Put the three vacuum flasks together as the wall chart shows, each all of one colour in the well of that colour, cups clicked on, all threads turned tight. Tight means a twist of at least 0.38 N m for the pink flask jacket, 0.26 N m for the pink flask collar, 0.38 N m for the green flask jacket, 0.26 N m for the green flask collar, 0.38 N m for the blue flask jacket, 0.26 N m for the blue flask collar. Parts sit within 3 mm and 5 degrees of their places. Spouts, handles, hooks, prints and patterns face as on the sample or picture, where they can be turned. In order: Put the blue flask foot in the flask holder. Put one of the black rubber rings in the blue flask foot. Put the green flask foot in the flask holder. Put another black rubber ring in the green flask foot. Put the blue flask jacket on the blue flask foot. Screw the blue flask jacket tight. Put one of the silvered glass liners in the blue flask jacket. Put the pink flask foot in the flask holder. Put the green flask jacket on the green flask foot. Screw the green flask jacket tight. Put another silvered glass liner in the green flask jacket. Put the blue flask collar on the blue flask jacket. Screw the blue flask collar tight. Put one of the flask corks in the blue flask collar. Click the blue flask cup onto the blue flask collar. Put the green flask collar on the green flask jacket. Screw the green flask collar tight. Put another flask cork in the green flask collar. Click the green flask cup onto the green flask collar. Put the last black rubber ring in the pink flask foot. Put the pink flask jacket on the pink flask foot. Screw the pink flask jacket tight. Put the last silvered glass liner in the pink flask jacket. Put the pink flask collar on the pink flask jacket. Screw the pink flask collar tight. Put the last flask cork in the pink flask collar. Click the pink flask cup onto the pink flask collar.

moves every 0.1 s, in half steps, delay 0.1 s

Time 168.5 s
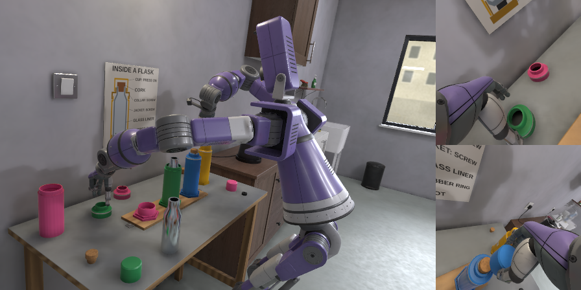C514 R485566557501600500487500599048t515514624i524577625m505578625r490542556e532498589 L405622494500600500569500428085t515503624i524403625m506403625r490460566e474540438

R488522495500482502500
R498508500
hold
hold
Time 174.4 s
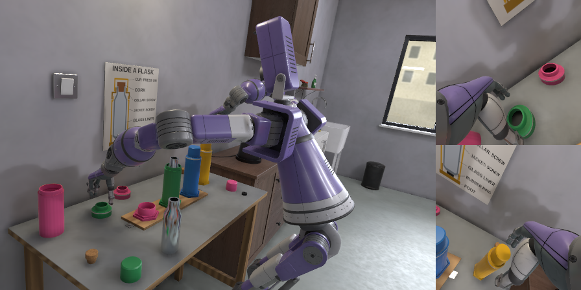C514 R506566597500600500417500556070t515504624i523589626m506589626r490540566e589510632 L405622494500600500586500448085t515503624i524403625m506403625r490460566e474538438

R544496579500468500500e611570515
R543498575500468500500
R532500558500468498500
R522498540500472498500
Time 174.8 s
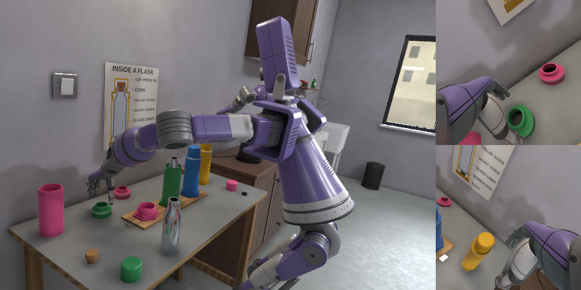C514 R515566614500600499406500535070t515504624i523589626m506589626r490540566e610523633 L405622494500600500586500448085t515503624i524403625m506403625r490460566e474538438

R512498521500482500500
R503500506
hold
hold
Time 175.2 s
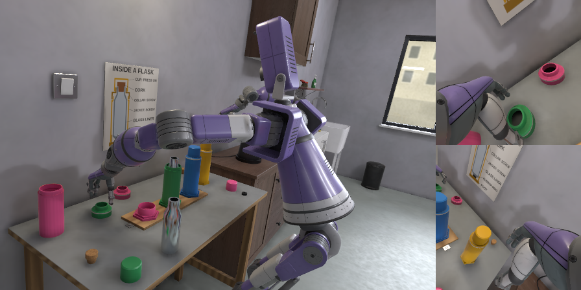C514 R517566618500600499403500525070t515504624i523589626m506589626r490540566e613525633 L405622494500600500586500448085t515503624i524403625m506403625r490460566e474538438

L500518498m500501500
L500536498t500497500i500503500m500503500
L500548500t500495501i500502500m500502500
L500550500t500487501i500505501m500505500r500500498
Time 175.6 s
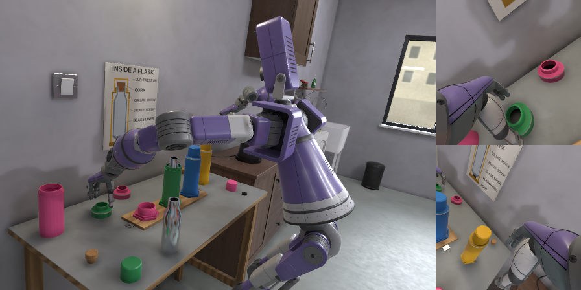C514 R517566618500600499403500525070t515504624i523589626m506589626r490540566e613525633 L405627494500600500586500448082t515501624i524405625m506405625r490460566e473541440

L502540500t500495500i500504500r500501500
L502526500m500505500r500500501
L500514500t500499499i500502499m500505500r500500501
Lt500496500i500504500m500505500
